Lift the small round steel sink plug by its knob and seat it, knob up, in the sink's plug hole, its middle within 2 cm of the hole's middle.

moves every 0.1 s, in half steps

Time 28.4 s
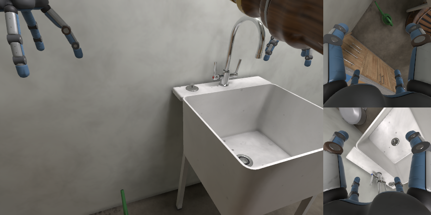C530 R643563481500600500405500468195t500390679i609500679m500609679r391500679e731507426 L418537381500600500595500533195t500610679i610500679m500390679r390500679e520483396

R499498497 L501500498i499500500m500501500r501500500
L509502504500506500500t500494500i494500500m500506500r506500500
R501498498 L521508516502514501500t500488500i488500500m500512500r512500500
L538514528504522502500t500489500i489500500m500512500r512500500
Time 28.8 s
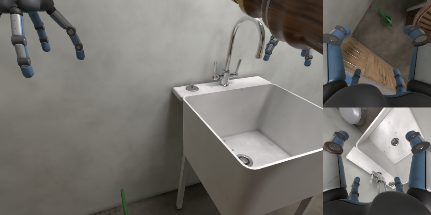C530 R643563481500600500405500468195t500390679i609500679m500609679r391500679e731507426 L421539384500600501597500526181t500601679i600500679m500400679r400500679e522483397

L551520538504528502500t500491500i489500500m500511500r511500500
L562526547506532502500t500494500i489500500m500511500r511500500e568508519
L573532553506536502500t500495500i489500500m500511500r511500500e582506518
L578532556505540504500t500495500i489500500m500511500r511500500e589512517
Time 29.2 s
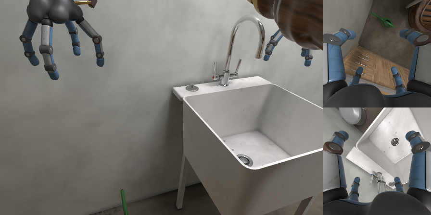C530 R643563481500600500405500468195t500390679i609500679m500609679r391500679e731507426 L435545395498600505600502500160t500592679i587500679m500413679r413500679e537484401

L579532559505540504500t500493500i489500500m500511500r511500500e586516513
L579534559503540503500t500492500i489500500m500511500r511500500e583518510
L580536557503540503500t500491500i489500500m500511500r512500500e585520506
L580534557505540504500t500491500i488500500m500512500r512500500e580518502
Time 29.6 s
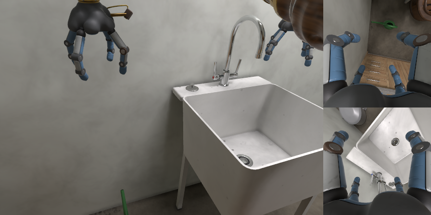C530 R643563481500600500405500468195t500390679i609500679m500609679r391500679e731507426 L453553408496600509595506469136t500582679i574500679m500426679r427500679e557488403

L578534556505538504500t500491500i488500500m500512500r512500500e577518499
L578534556505538504500t500491500i488500500m500512500r512500500e576520496
L578534556504540506500t500491500i488500500m500512500r512500500e578520492
L580534557504540506500t500490500i488500500m500512500r512500500
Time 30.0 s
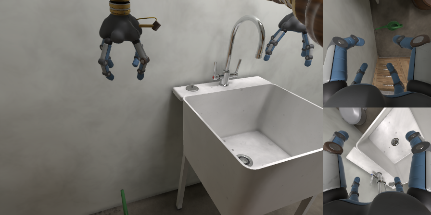C530 R643563481500600500405500468195t500390679i609500679m500609679r391500679e731507426 L470560422495599513581512443110t500571679i560500679m500440679r441500679e575491402

L580534557504540506500t500488500i488500500m500512500r512500500
L578534556504540506500t500488500i487500500m500513500r513500500e567526486
L577534558505538509500t500488500i487500500m500513500r513500500e569524482
L577534560505538509500t500487500i487500500m500513500r513500500e563526481
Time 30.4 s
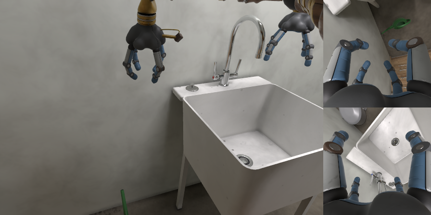C530 R643563481500600500405500468195t500390679i609500679m500609679r391500679e731507426 L488568435493598517560518422080t500555679i545500679m500456679r456500679e592496398

L577536560503540508500t500487500i487500500m500513500r513500500e556528481
L577536560503540508500t500487500i494500500m500506500r506500500
L577532560505538509500t500487499i494500499m500506499r505500499
L577532560504538511500t500497499r503500499e549530478
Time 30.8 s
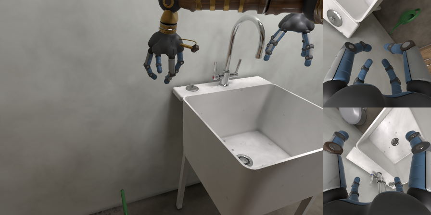C530 R643563481500600500405500468195t500390679i609500679m500609679r391500679e731507426 L505576449492597521533522408054t500539679i535500679m500465679r465500679e605503394

L574534561504538511500t500494497i487500495m500513495r512500495
L573534562504538511500t500497500i499500500m500501500r501500500
L572534564504540511500t500497501e532536481
L572534566504540511500t500499501e524532484
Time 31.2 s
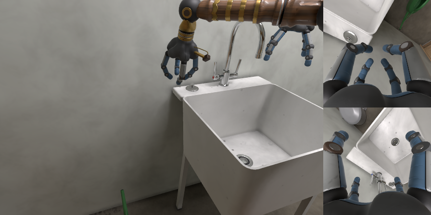C530 R643563481500600500405500468195t500390679i609500679m500609679r391500679e731507426 L521583464491596525502526403048t500536679i532500678m500468678r468500678e614510389

L569532567503538512500t500499499i498500499m500502499r502500499e519536486
L569534567503538512500t500492497i487500495m500512495r513500495e516536487
L565532566503538512500t500498501i501500501m500499501r499500501
L558528558503536512500t500499500i499500500m500501500r501500500
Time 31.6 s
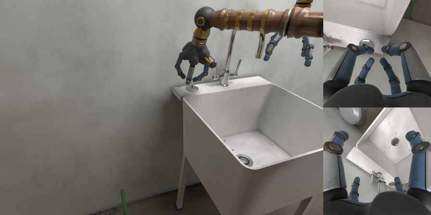C530 R643563481500600500405500468195t500390679i609500679m500609679r391500679e731507426 L536591479490595529472525407040t500532678i527500677m500472677r472500677e618517386

L546522550504530511500t500502502i508500503m500493503r492500503
L533516539503524508500t500501501
L521510527504518506500m500496501e496512500
L511504514503512503500
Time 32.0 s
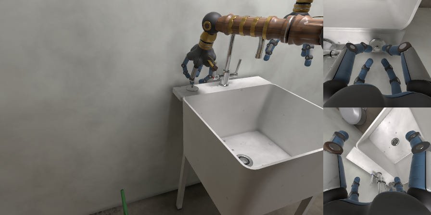C530 R643563481500600500405500468195t500390679i609500679m500609679r391500679e731507426 L543594487489594532456524414046t500533679i533500679m500468679r467500679e618522385

hold
hold
hold
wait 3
L497496497
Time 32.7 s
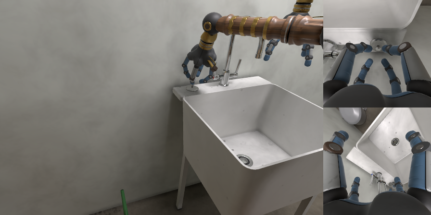C530 R643563481500600500405500468195t500390679i609500679m500609679r391500679e731507426 L543594488489594532455524414047t500533679i533500679m500467679r467500679e618522385

hold
hold
L497500497t500499500i499500500r501500500
L495512502t500495500i495500500m500505500r505500500
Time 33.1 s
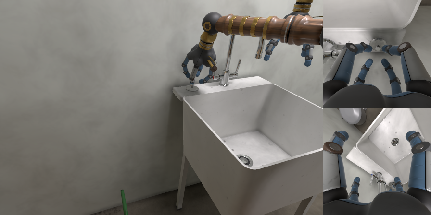C530 R643563481500600500405500468195t500390679i609500679m500609679r391500679e731507426 L543595488489594532455524414046t500533679i533500679m500467679r467500679e618522385

L492524509t500495500
L493530510t500495500i495500500r505500500
L495526507t500495500i495500500m500505500r505500500
L497520501t500495500i495500500m500505500r505500500
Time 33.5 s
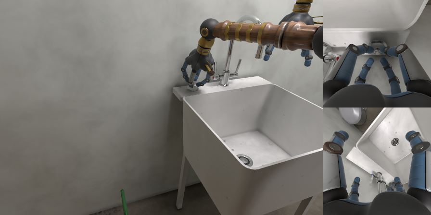C530 R643563482500600500405500468195t500390679i609500679m500609679r391500679e731507426 L542601490489594532455524414033t500526679i527500679m500473679r473500679e615526386

R500498496 L498512499t500495500i494500500m500505500r505500500
L501506498t500495500i494500500m500505500r506500500
L499502497t500495500i494500500m500505500r506500500
L499502497t500494500i494500500m500505500r506500500
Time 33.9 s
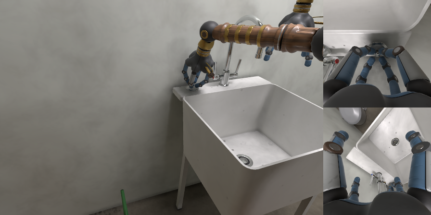C530 R643563481500600500405500468195t500390679i609500679m500609679r391500679e731507426 L542603490489594532455524414021t500520679i520500679m500479679r480500679e615527386

Lt500499500i494500500m500506500r506500500
Li494500500m500506500r506500500
Li499500499m500506499r501500499
Lt500494497i491500495m500506496r508500495
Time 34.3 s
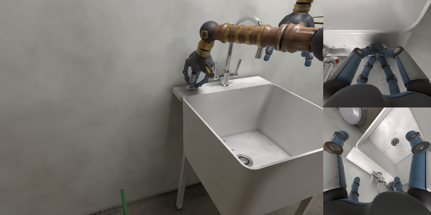C530 R643563481500600500405500468195t500390679i609500679m500609679r391500679e731507426 L542602490489594532455524414017t500519679i518500680m500483680r481500680e615527386

Lt500489495i485500491m500512492r515500491
Lt500486493i480500488m500517489r520500488
Le490520502
Li480500488e488544497
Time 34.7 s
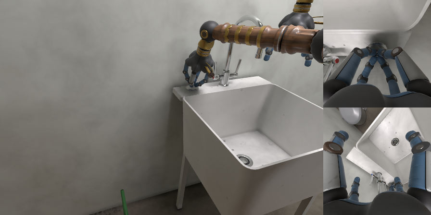C530 R643563481500600500405500468195t500390679i609500679m500609679r391500679e731507426 L542602490489594533455525414009t500516678i517499679m499487676r487500676e615528386

Li482500490m501511493r513500493e485558495
Li481501489m501513493r514500492e481560494
Le476560494
Le474558495
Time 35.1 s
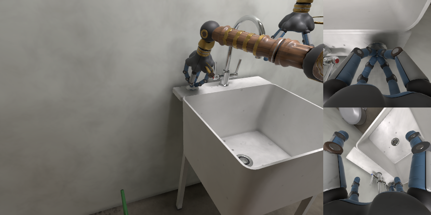C530 R643563481500600500405500468195t500390679i609500679m500609679r391500679e731507426 L542602490489594533455524414009t500516678i516499679m499487676r487500677e613541384

Le471556496
L496502498e469552495
Le467550496
Le467548496
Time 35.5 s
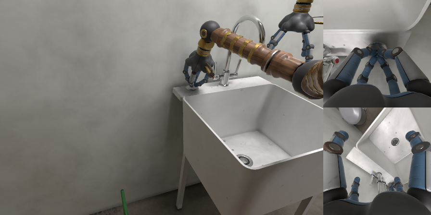C530 R643563481500600500405500468195t500390679i609500679m500609679r391500679e731507426 L542602490489594533455524414009t500516678i516500679m499487677r487500677e608552382

Le465546496
Le463544495
L499502497e465538496
L501492494e478518499
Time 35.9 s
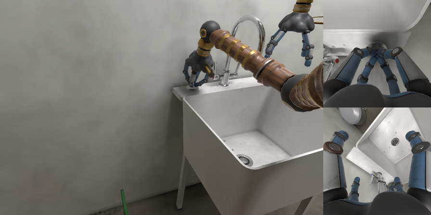C530 R643563481500600500405500468195t500390679i609500679m500609679r391500679e731507426 L542602490489594533455524414009t500516678i516500679m499487677r487500677e602561380

L503480488
L514470473e520492494
L524468456i483502490m502514491r516500491e538494482
L540472434e547508466
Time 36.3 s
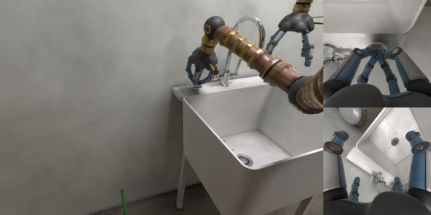C530 R643563481500600500405500468195t500390679i609500679m500609679r391500679e731507426 L546596483489594533455525414008t500515678i515498679m499487677r487500677e606562377

L550480419e552524451
L557494414e551536437
L560512413r516499490e548540429
L559536419497496501500e540546424
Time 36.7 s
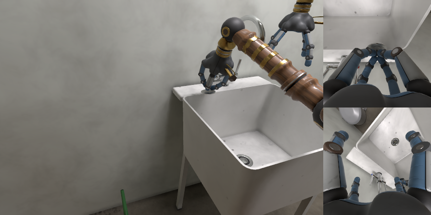C530 R643563481500600500405500468195t500390679i609500679m500609679r391500679e731507426 L559597465489594534455525414008t500515678i515498679m499487677r487500678e618569363

L559558430496492500500e530550421
L554578441496486498500e522546424
L550588450496480498500t500491495i484503491m502515490r516498490e518540429
L546592459496474498500e514534438
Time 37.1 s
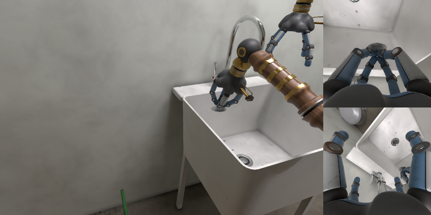C530 R643563481500600500405500468195t500390679i609500679m500609679r391500679e730507426 L570614454485594530466524409008t500515678i515498679m499487677r487500678e624580345

L544592465496470498500e505532443
L547594468496466498500e498532449
L548594471498462499500e499524456
L549594473500462500500e507514464
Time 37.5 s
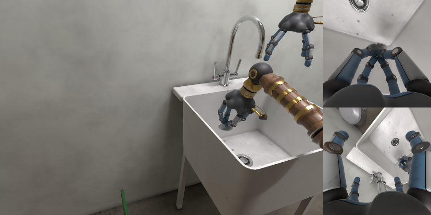C530 R643563481500600500405500468195t500390679i609500679m500609679r391500679e730507426 L580635447478595524492523403008t500515678i515498679m499487677r487500678e625587333

L556590476500464500500i484504491r516497489e510504472
L562586477500464500500e511500479
L570582480502466501500e512496488
L576578485502472501500e511492494
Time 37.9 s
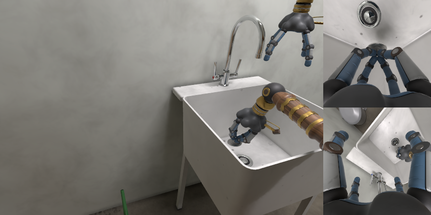C530 R643563481500600500405500468195t500390679i609500679m500609679r391500679e730507426 L594655443472594518517523404008t500515678i515499679m499487677r487500677e627588327

L577572488502476501500
L568570490502482501500
L553568495502488501500
L532562497
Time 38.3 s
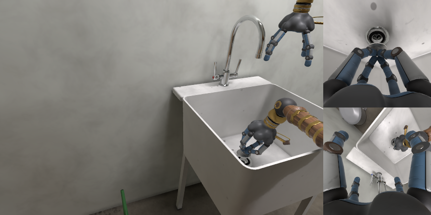C530 R643563481500600500405500468195t500390679i609500679m500609679r391500679e730507426 L608671442468594515528524407008t500515678i515500678m499487677r487500677e627587327

L516550498t499492496i485502492r517496489
L505534498
L500498500500500500500
Lt499492495i485501492m501516489
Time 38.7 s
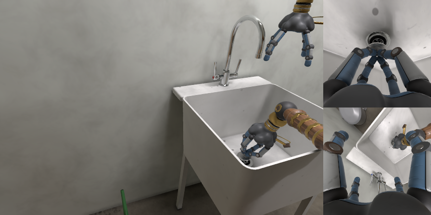C530 R643563481500600500405500468195t500390679i609500679m500609679r391500679e730507426 L609673442468594515529524407008t500515678i515500679m499487677r487499677e626587328

hold
L499498497
hold
hold
Le518480508
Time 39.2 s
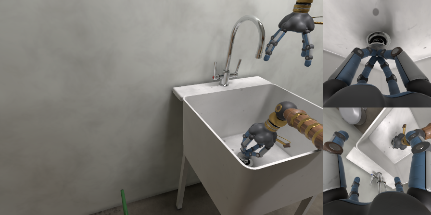C530 R643563481500600500405500468195t500390679i609500679m500609679r391500679e730507426 L609673442468594515529524407008t500514677i515500679m499487677r487499677e626587329

Le534460513
L500494500t499493496i486500492m500517488r518497488e539452515
Le538450519
L499496497e534450521
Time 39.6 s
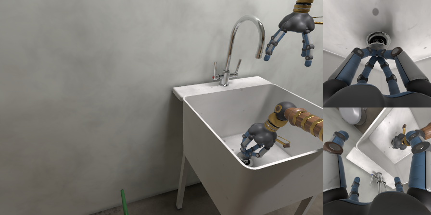C530 R644563481500600500405500468195t500390679i609500679m500609679r391500679e730507426 L609673442469594515528524407008t500514677i515499678m499486677r487499677e635578331

Le532448523
Le528448525
Le525448528
Le520448530
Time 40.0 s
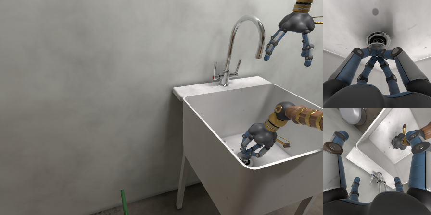C530 R643563481500600500405500468195t500390679i609500679m500609679r391500679e730507426 L609673442468594515528524407008t500514677i515499678m499486677r487499677e641567335

Le517448531
Lt499493497i487500493e513450534
Le510452533
Le506452535
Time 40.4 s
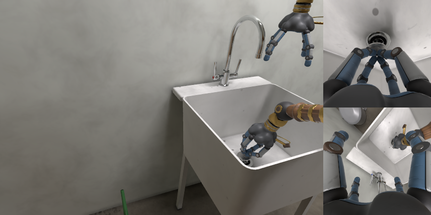C530 R643563481500600500405500468195t500390679i609500679m500609679r391500679e730507426 L609673442468594515528524407008t500514678i515499678m499486677r487499677e645556341

L499498497e503452538
Le499456537
hold
L501496498
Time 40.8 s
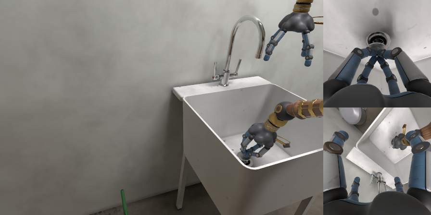C530 R643563481500600500405500468195t500390679i609500679m500609679r391500679e730507426 L609673442468594515528525407008t500514678i515499678m499486677r487499677e646547347

hold
Lt499494496i488499494m500518488r519497487
hold
hold
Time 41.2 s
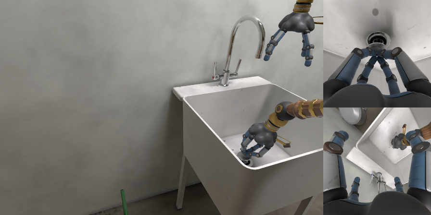C530 R643563481500600500405500468195t500390679i609500679m500609679r391500679e730507426 L609673442468594515528524407008t500514678i516499679m499486677r487499677e646547347

L497502497501500498500t500490494i482501489m501513492r514501491
L497508497
L499510497501500498500
L500510496t500491495i484501491m502514492r515500491
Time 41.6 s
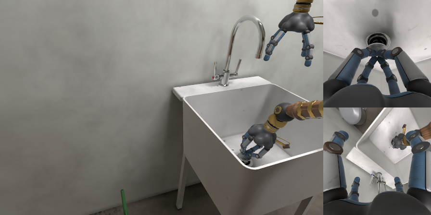C530 R643563481500600500405500468195t500390679i609500679m500609679r391500679e730507426 L609675442469594515529524407008t500514677i514499678m498486677r487500677e646548347

L500508496
L499508497
L498508499e491506511
L499510497
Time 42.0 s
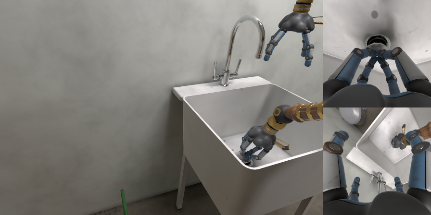C530 R643563481500600500405500468195t500390679i609500679m500609679r391500679e730507426 L609677441469594515529524407008t500514677i514498678m498486677r487500677e645549347

L501508498
L499510497
L499498497
L496494498
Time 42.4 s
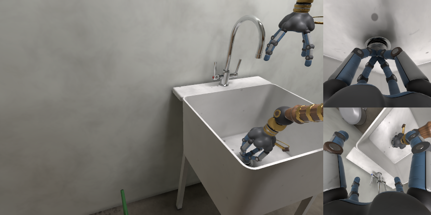C530 R644563481500600500405500468195t500390679i609500679m500609679r391500679e730507426 L609678441469594515529525407008t500514677i514499678m498487677r487500677e645550347

hold
hold
hold
hold
Li485502492m502514491r516499490
